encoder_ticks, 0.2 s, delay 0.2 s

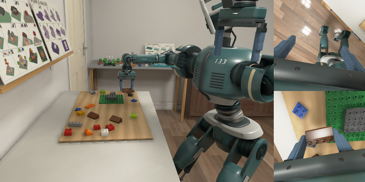R joints 104 118 -103 104 -97 91 -88, 214 -602 883, 0 -1 -100, 97 -26 0, 62. L joints 156 52 -112 99 134 -115 49, 325 273 1236, 0 0 -100, 0 -100 0, 110. Torso joints 347. Base. Camera 873 677 1310, -48 -83 -29, -87 49 3
3231,3390,878,3233,942,3083,1047,62,3825,2645,769,3176,3575,740,2603,110,347,0,0,2048

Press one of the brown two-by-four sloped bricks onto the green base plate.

3231,3391,878,3233,942,3083,1047,49,3825,2645,770,3177,3576,740,2604,110,347,20,39,2031
